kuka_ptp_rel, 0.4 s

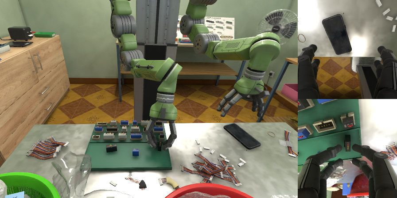R joints -26 13 10 84 132 106 93, 576 -27 52, 40 -9 -91, 21 98 0, 20, tips 18 -18 146, 18 18 146, -18 18 147, -18 -18 147. L joints 15 -22 78 51 128 137 -157, 467 302 117, 0 0 -100, 0 -100 0, 126, tips 18 74 147, 18 -74 147, -18 -74 147, -18 74 147. Torso joints 697. Base. Camera 998 -104 490, -85 6 -51, 5 100 4

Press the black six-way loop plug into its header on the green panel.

R: PTP_REL {A1 0.00, A2 0.04, A3 -0.20, A4 -0.22, A5 0.24, A6 -0.51, A7 0.34}
R: GRIP(7.1)
R: SET_thumb({thumb_x 0.0, thumb_y 5.7, thumb_z 0.0})
R: SET_index({index_x 0.0, index_y -7.0, index_z 0.0})
R: SET_middle({middle_x 0.0, middle_y -6.6, middle_z 0.1})
R: SET_ring({ring_x 0.0, ring_y 7.4, ring_z 0.0})
